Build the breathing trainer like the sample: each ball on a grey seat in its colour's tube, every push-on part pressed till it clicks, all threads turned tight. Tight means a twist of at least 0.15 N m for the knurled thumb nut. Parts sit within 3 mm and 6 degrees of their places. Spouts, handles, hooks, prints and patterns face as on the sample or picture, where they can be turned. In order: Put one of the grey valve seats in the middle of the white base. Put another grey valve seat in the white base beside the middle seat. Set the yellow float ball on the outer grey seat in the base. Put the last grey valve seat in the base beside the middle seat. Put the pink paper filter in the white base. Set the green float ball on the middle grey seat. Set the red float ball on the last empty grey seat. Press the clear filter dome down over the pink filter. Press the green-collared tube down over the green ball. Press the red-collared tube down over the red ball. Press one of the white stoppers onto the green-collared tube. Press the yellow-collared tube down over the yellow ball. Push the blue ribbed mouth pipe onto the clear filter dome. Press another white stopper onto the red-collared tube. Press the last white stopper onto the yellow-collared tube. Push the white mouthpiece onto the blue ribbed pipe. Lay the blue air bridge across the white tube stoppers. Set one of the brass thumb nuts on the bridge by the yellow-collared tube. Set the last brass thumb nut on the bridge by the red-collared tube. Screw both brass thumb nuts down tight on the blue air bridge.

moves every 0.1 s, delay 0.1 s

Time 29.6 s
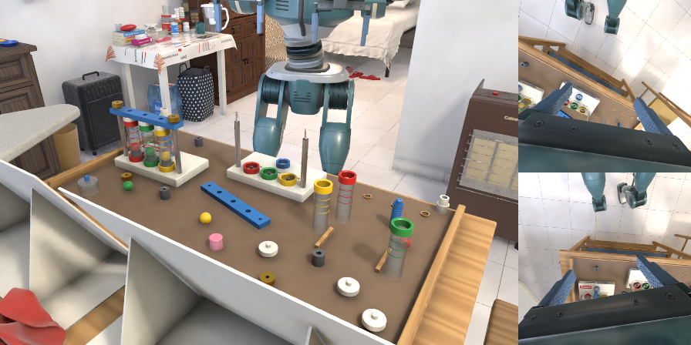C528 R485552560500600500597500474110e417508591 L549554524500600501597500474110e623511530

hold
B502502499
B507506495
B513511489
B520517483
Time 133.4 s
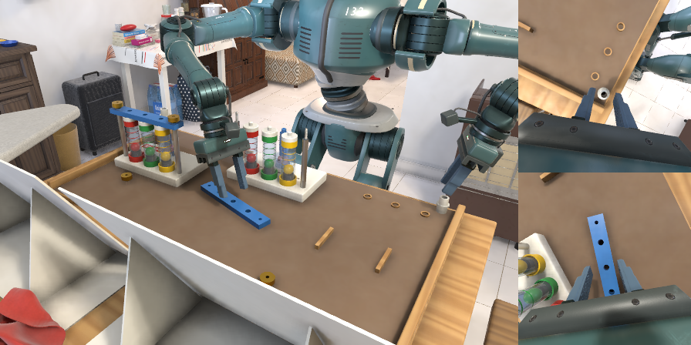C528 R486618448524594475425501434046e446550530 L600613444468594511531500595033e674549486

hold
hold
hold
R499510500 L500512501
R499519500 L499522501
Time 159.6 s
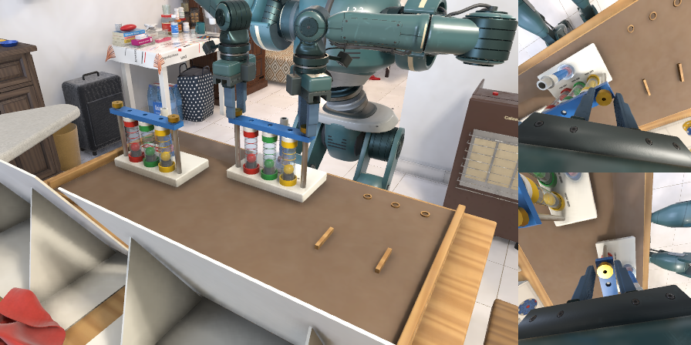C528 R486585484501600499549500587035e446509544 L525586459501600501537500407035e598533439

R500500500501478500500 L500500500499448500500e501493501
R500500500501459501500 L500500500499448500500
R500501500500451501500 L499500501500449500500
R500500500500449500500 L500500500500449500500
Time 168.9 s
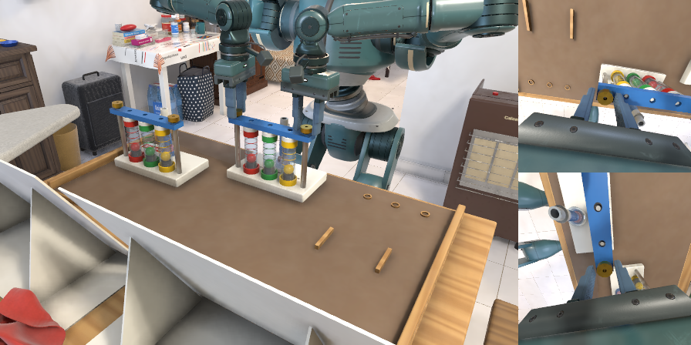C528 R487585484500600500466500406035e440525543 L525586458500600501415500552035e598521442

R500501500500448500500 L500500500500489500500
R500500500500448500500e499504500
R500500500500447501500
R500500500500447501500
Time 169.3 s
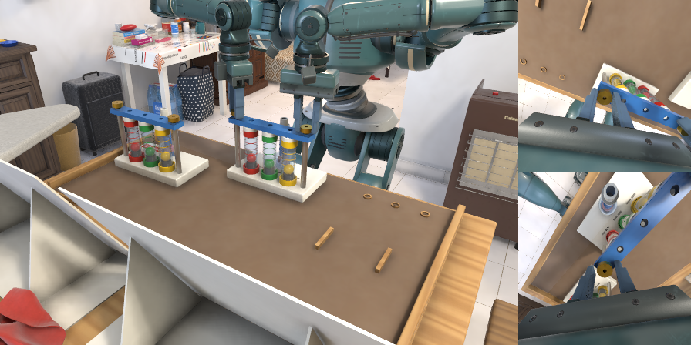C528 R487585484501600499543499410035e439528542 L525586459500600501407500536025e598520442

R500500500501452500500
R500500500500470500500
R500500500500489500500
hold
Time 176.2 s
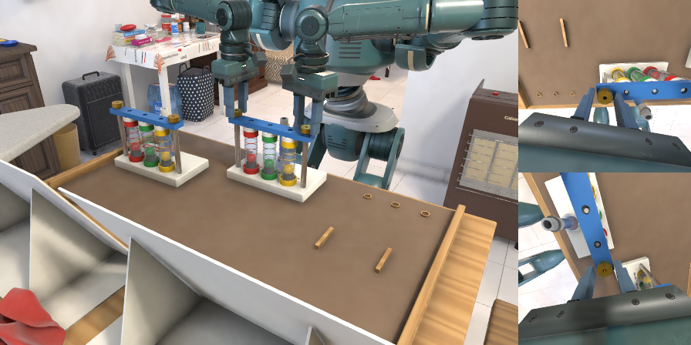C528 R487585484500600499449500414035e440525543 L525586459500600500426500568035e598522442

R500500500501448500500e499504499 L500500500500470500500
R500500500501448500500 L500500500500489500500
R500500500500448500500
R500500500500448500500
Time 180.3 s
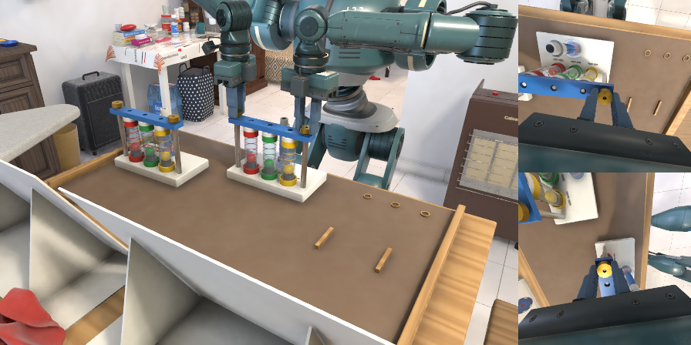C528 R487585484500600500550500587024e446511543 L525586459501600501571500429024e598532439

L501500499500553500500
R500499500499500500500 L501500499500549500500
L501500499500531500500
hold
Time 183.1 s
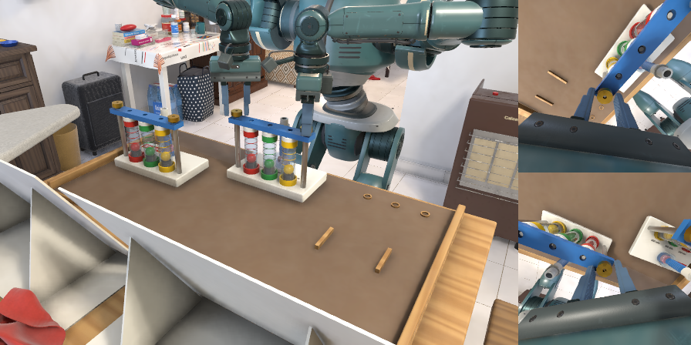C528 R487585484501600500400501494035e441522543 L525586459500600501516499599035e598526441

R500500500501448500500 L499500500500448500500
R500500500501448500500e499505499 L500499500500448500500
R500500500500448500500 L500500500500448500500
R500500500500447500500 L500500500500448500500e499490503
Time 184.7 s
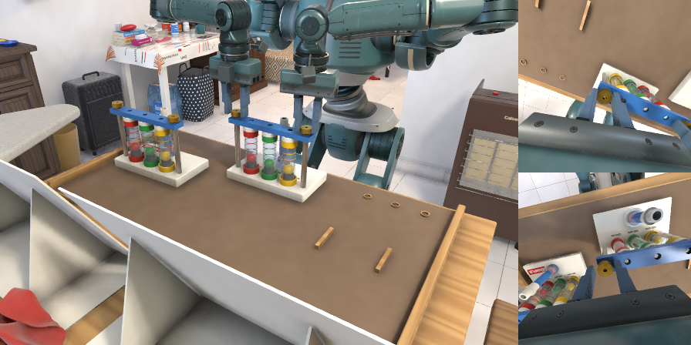C528 R486585484501600500586499448034e439531542 L525586459500600501407500537025e598520442

hold
hold
hold
hold
R500500500500522501500
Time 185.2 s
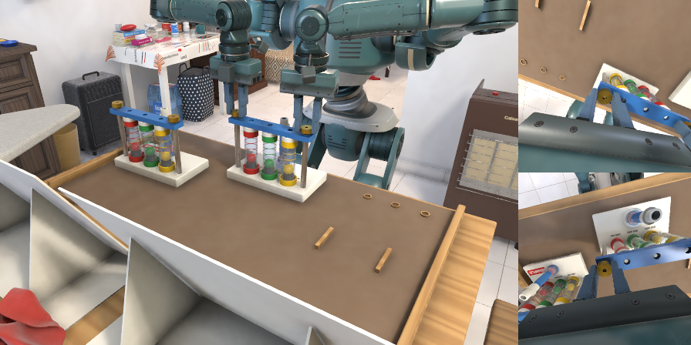C528 R487585484501600500585499448024e439531542 L525586459500600501407500537025e598520442

R500500500500543500500e501493501
R500500500500551500500
R500500500500552500500
R500499500500553500500
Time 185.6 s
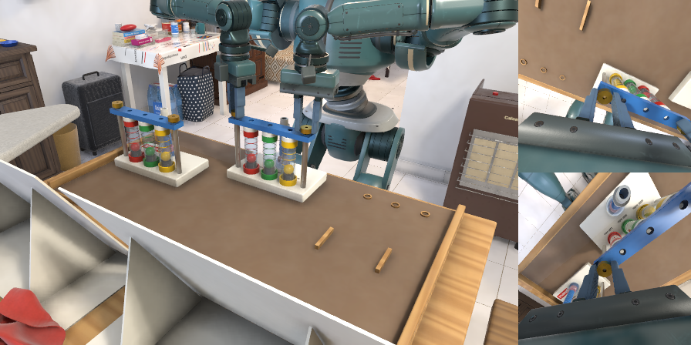C528 R487585484501600500540499408024e439529542 L525586459500600501407500537025e598520442

R500499500500553500500e501491502 L501500500500503499500
R500499500500552500500 L501500500500522499500
R500499500500552500500 L501500500500542500500
R500499500499552500500 L501500500500550500500
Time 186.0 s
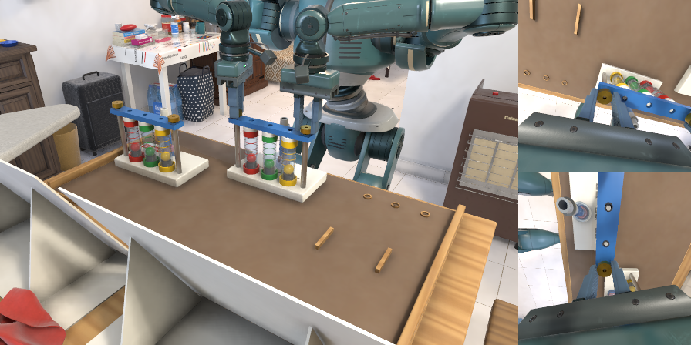C528 R487585484500600500472500404024e440526542 L525586459500600501413500549025e598521442

R500499500499552500500 L501500500500552500500
R500499500499553500500e502491502 L501500500499553500500e499504499
R500499500499553500500 L501500500499553500500
R500499500499552500500 L501500500500553500500
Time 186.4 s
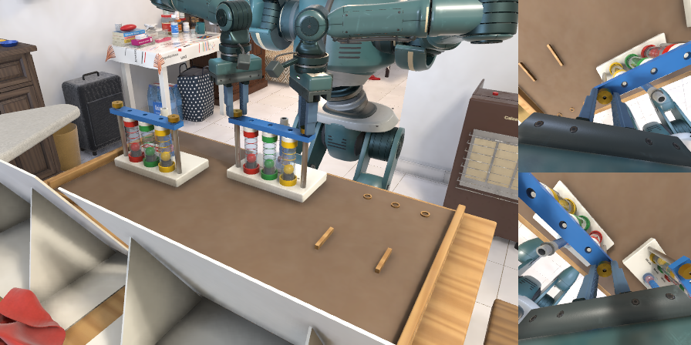C528 R487585484500600500408500461024e441524543 L525586459500600501481499598025e598524441

R500499500499552500500e502491502 L501500499500553499500
R500499500499552500500 L501500500499553500500
R499499500499552500500 L501500500499552500500
R499499500499552500500 L501500499499552500500e499502500
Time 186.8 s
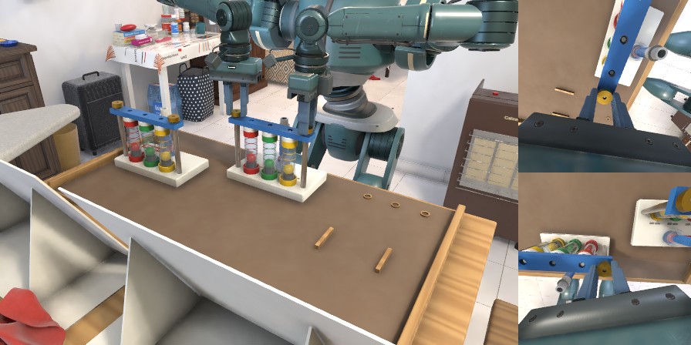C528 R487585484500600500407500537024e442520543 L525586459500600501556499583025e598527440

R499499500499553500500e504489501 L501500499499553500500
R499499500500553500500 L501500499499553500500
R499499500500552500500 L501500499499553500500
R499499500499552500500 L501500499499553500500
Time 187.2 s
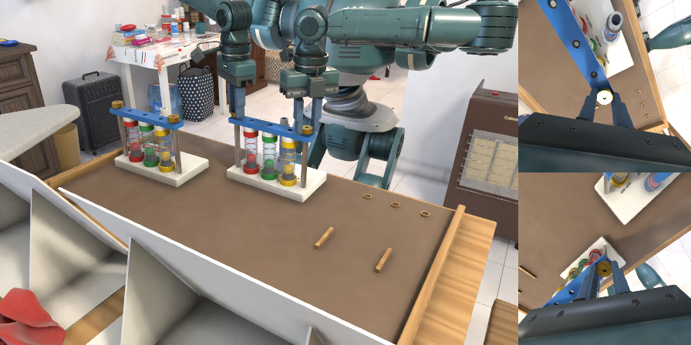C528 R487585484500600500461500592024e443516543 L525586459500600501598499520025e598529440

R499499500499553500500e505488502 L501500499499553500500
R499499500499553500500 L501500499500552500500
R499499500499549500500 L501500499500552500500
R499499500499530500500 L501500499500553500500e500502500
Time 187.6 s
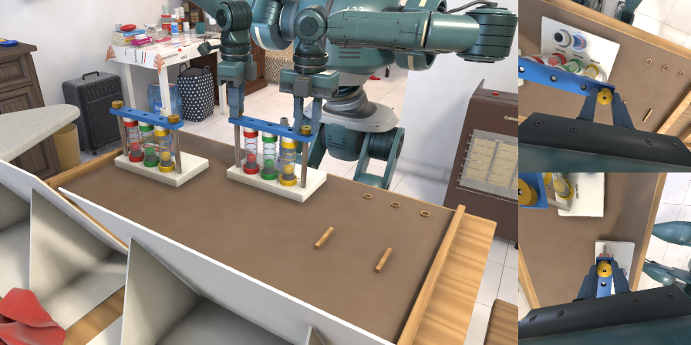C528 R487585484500600500538500593024e445512543 L525586459501600501583500445025e598532439

R499499500499511500500 L501500499500553500500
L501500499500553500500
L501500499500549500500
L501500499500531500500
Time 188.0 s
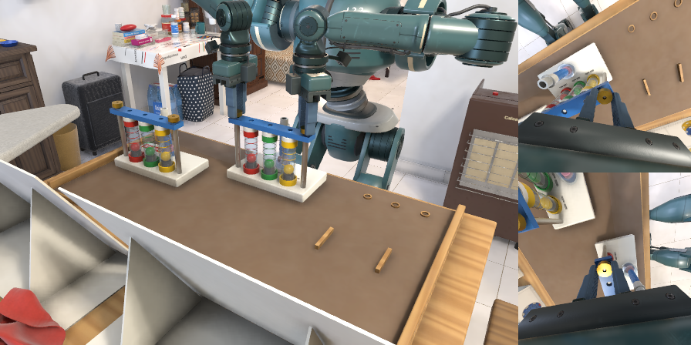C528 R487585484501600500554500584024e446511544 L525586459501600501529500404025e597533439

hold
L501500500500502500500
hold
R499499500500499500511 L501500499500500500510
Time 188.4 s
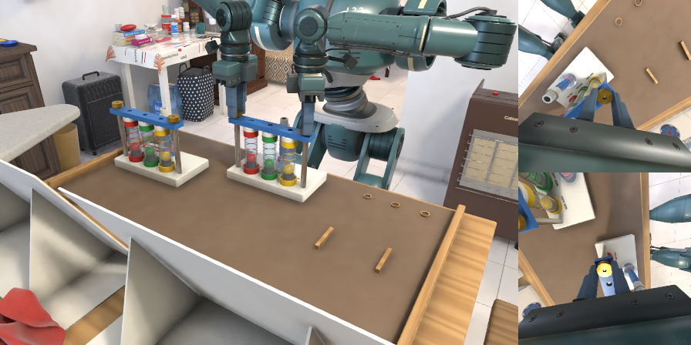C528 R487585484501600500554500584024e446511544 L525586459501600500502500400025e597534439

L501500499500500500509
L500500500
hold
L499500500500496500500
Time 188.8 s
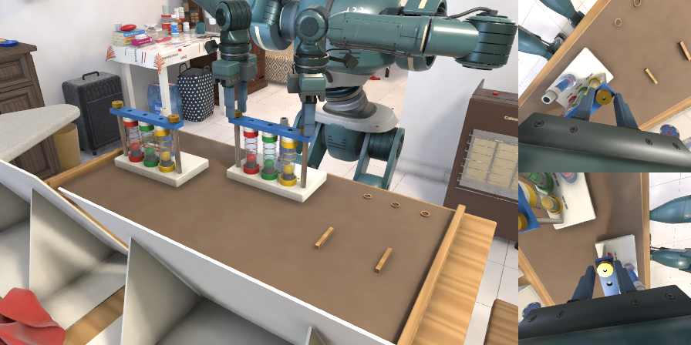C528 R487585484500600500554500584035e446511544 L525586459501600500502500400034e598534439

L500500500500478500500
L500500500500459500500e500493501
L500499500500450500500
R500500500500497500500 L500500500500448500500
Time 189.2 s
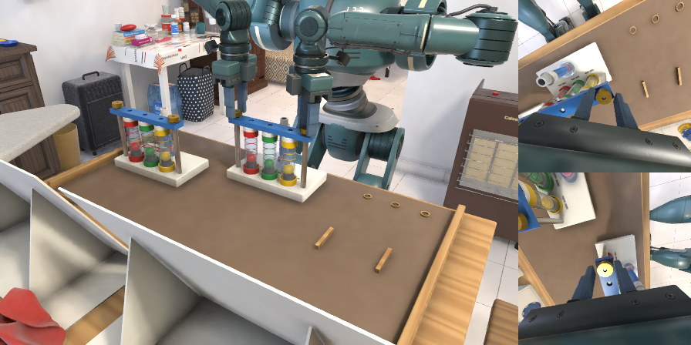C528 R487585484501600500553500585035e446511544 L525586458501600500542500409034e598533439

R500500500500478500500 L500500500500448500500
R500500500500458500500 L500500500500448500500
R500500500500450500500 L500500500500448500500
R500500500500448501500e497507500 L500500500500448500500e501493501
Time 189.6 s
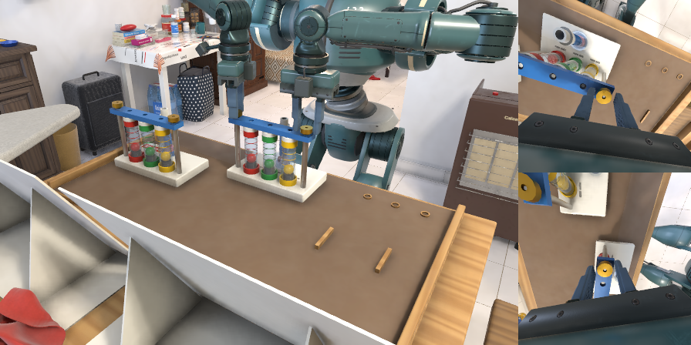C528 R487585484501600500514500599035e445513544 L525586459501600501594499466034e598532439

R500500500500447501500 L500500500500448500500
R501500500500448500500 L500500500500448500500
R500500500500448500500 L499500500500448500500
R499500500500448500500 L500500500500448500500e500491502
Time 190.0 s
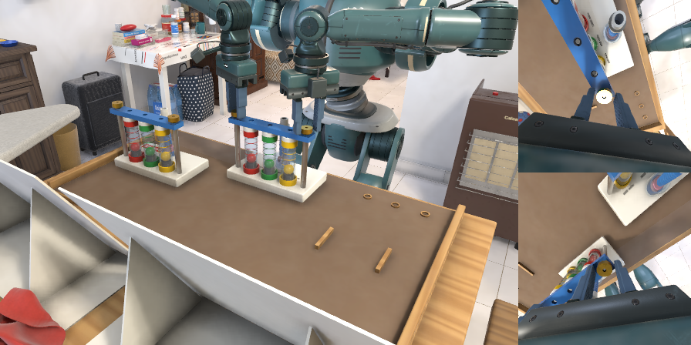C528 R487585484501600500440501580035e443517543 L525586459501600501591499542034e598529440

R500500500500448500500 L500500500499448500500
R500500500500447500500e498506499 L500500501499448500500
R500500500500447501500 L500500500500448500500
R500500500500448501500 L500500500500448500500
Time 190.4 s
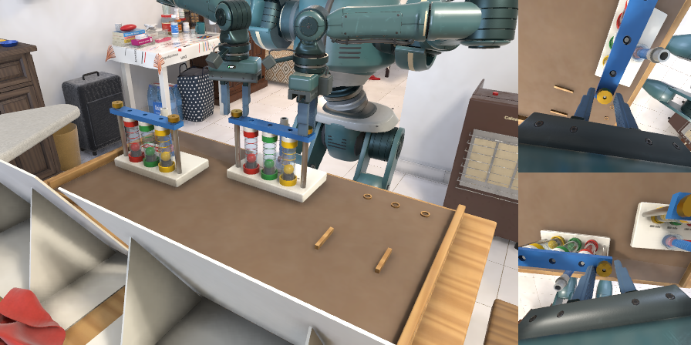C528 R486585484500600499401501513035e441520543 L525586459501600500535500594034e598526441

R501500500500448500500 L500500500500448500500
R500500500501448500500 L500500500500448501500
R500500500500448500500e499505499 L500500500500448501500
R500500500500448500500 L500500500500448500500
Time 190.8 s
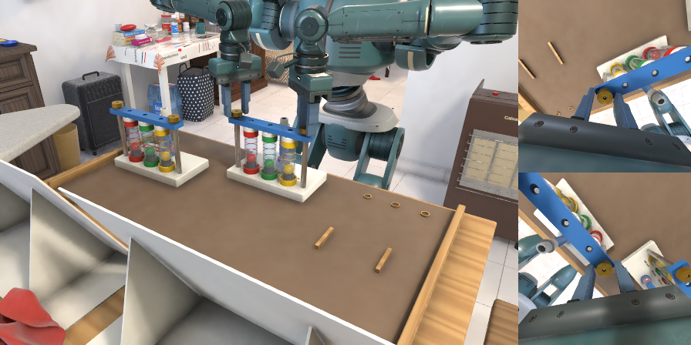C528 R487585484500600500420500439035e440524543 L525586459500600500458500591034e598524441

R500500500500447500500 L500500500500448500500e499491503
R500500500500447501500 L500500500500451500465
R500500500500448501500 L500500500500470500500
R500500500501448500500 L500500500500489500500
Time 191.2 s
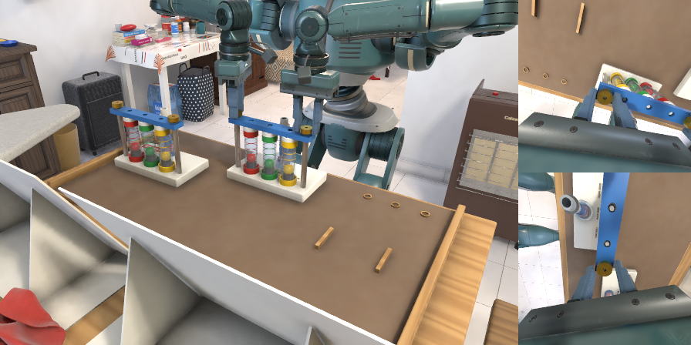C528 R487585484500600499487499401035e440527543 L525586459500600500408500540025e598521442

R500500500501448500500e499504500
R500501500500448500500
R500500500500447500500
R500500500500451500500
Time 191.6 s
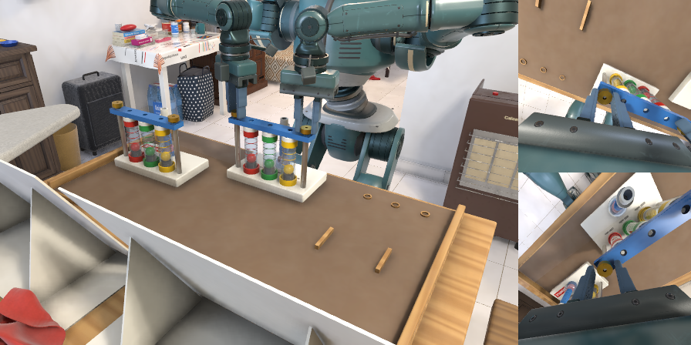C528 R487585484501600500561499421035e439529542 L525586459500600500407500536024e598521442

R500500500500470500500
R500500500500489500500
hold
R500500500500500501465
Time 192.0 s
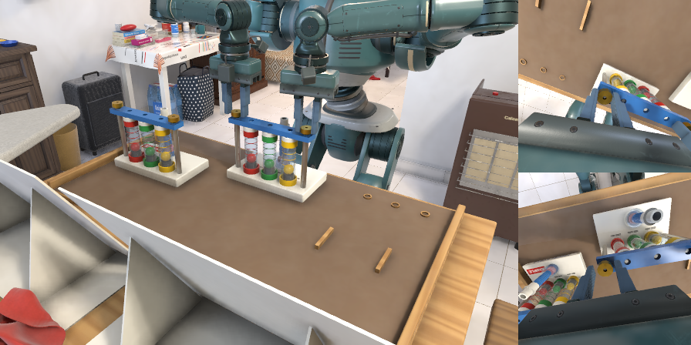C528 R486585484501600499586499449035e439531542 L525586459500600500407500536024e598521442

hold
hold
hold
hold
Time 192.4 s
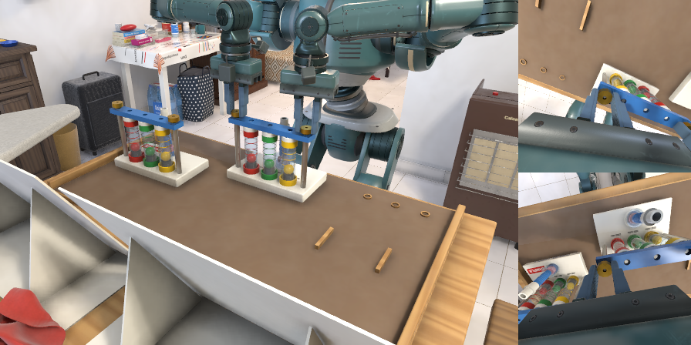C528 R487585484500600499586500449024e439531542 L525586459500600500407500536024e598521442

hold
R499500500500523500500e501495500
R499500500500545499500
R499500500500553499500
R499500500500553500500e501493501
